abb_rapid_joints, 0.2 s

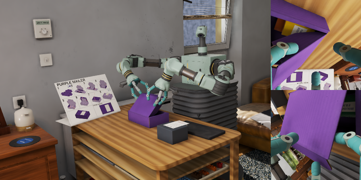R joints 100 40 -99 90 -63 71 -27, 523 -70 911, -10 71 -70, -73 -53 -43, 66, tips 0 -41 146, 36 21 146, -35 21 146. L joints 80 36 -61 101 -134 106 83, 571 117 897, 31 -34 -89, 59 80 -10, 67, tips 0 41 146, 35 -21 146, -36 -21 147. Torso joints 206. Base. Camera 1606 1417 1312, -56 -81 -20, -81 58 -6
T_ROB_R: MoveAbsJ [100.1,39.9,-98.7,89.6,-63.4,70.7,-27.2], vmax, fine, tool0;
T_ROB_R: g_MoveTo 66.3;
T_ROB_R: Set_thumb [0.0,-40.9,146.4];
T_ROB_R: Set_index [35.7,21.4,146.4];
T_ROB_R: Set_middle [-35.3,20.7,146.4];
T_ROB_L: MoveAbsJ [80.2,36.0,-61.0,101.5,-134.0,105.7,82.9], vmax, fine, tool0;
T_ROB_L: g_MoveTo 66.9;
T_ROB_L: Set_thumb [0.0,41.4,146.4];
T_ROB_L: Set_index [35.4,-21.4,146.4];
T_ROB_L: Set_middle [-36.0,-20.7,146.9];
Set_torso [206.0];
Set_base [0.0,0.0,0.0];

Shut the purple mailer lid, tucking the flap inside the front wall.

T_ROB_R: MoveAbsJ [99.6,39.3,-98.1,88.9,-62.5,71.3,-28.4], vmax, fine, tool0;
T_ROB_R: g_MoveTo 51.4;
T_ROB_R: Set_thumb [0.0,-40.7,146.3];
T_ROB_R: Set_index [26.6,13.6,144.8];
T_ROB_R: Set_middle [-35.5,21.2,146.3];
T_ROB_L: MoveAbsJ [80.2,36.0,-60.8,102.0,-133.9,106.2,84.3], vmax, fine, tool0;
T_ROB_L: g_MoveTo 69.0;
T_ROB_L: Set_thumb [0.0,41.5,146.3];
T_ROB_L: Set_index [30.4,-32.7,146.4];
T_ROB_L: Set_middle [-36.1,-20.7,146.9];
Set_base [0.0,-0.1,0.0];
